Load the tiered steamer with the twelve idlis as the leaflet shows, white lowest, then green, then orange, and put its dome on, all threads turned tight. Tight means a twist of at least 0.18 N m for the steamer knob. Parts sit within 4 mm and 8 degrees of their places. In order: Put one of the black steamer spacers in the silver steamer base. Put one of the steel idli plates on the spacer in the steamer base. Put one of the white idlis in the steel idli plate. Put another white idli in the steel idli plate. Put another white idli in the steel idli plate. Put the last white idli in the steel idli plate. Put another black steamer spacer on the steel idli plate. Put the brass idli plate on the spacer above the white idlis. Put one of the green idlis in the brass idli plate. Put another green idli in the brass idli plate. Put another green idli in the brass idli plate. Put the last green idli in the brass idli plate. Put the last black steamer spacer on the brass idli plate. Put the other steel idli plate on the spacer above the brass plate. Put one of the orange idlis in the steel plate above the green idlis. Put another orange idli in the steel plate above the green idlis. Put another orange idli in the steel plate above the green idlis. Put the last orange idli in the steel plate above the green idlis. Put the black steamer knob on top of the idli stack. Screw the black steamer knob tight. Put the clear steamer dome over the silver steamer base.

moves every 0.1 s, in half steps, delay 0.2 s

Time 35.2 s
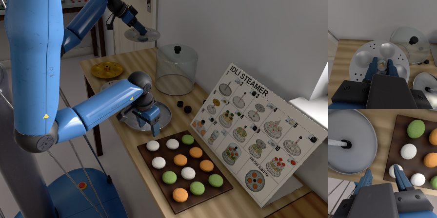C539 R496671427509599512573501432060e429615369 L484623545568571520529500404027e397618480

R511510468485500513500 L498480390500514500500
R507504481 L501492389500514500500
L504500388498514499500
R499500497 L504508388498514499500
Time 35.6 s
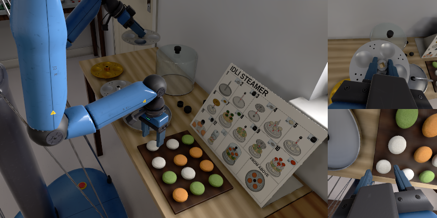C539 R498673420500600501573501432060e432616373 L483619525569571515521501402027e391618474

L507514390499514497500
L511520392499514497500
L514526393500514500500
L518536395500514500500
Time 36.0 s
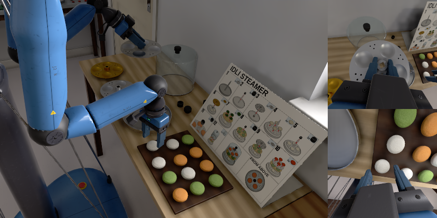C539 R498673419500600501573501432060e432617374 L485621501570571508511500401027e378616471

L521542399498512499500
L522546404498512499500
L523548411500512500500
L518540431500510500500
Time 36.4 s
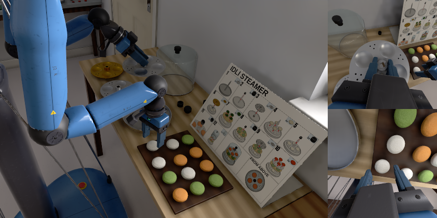C539 R498673419500600501573500432060e432617374 L490629479571571502503500400027e373615479

L512528452498508499500
L506516474
hold
L501498498500500500500
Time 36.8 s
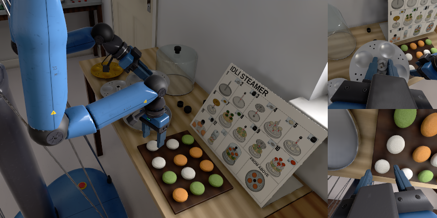C539 R498673419500600501573501432060e432617374 L493637466571571497496500400027e376616484

L500498500
L500500500
L497510501
L497522501
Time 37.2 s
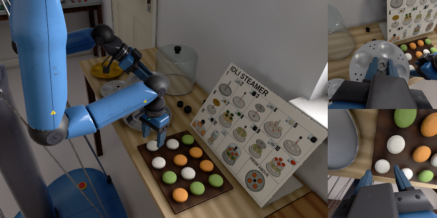C539 R498673419500600501573501432060e432617374 L494638466571571497496500400027e376616484

L497530501
L497532501
L499532502
L500534500
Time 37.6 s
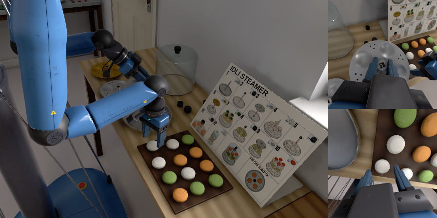C539 R498673419500600501573501432060e432617374 L493644466571571497496500400027e375615484

L500540500
L500548500
L500558500
R500502500 L500564500
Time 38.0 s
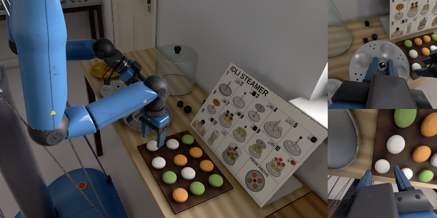C539 R498673419500600501573501432060e432617374 L493653466571571497496500400027e374615484

R499518502498500499500 L500566500
R499534502 L499564502
R500538500 L499556502
R500534500 L500542500
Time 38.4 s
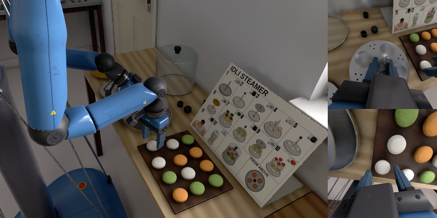C539 R498677420500600500573500432060e433617374 L493668466571571497496500400027e374615484

R500518500500502500500 L498520499
R500504500 L498504499
R500500500500500500500
R500500500500500500479 L500500500500500500515
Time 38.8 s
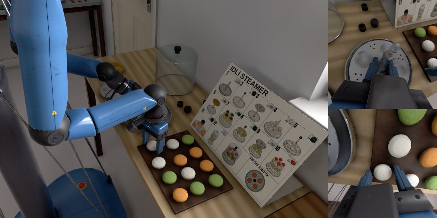C539 R498682420500600500573500432060e433617374 L493674466571571497496500400027e375615484

hold
hold
hold
hold
hold
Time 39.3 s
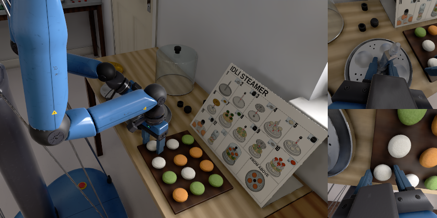C539 R498682420500600500573500432046e433617374 L493674466571571497496500400040e375615484

hold
hold
hold
R501478503 L479484501
R508454506 L462468506500500500504
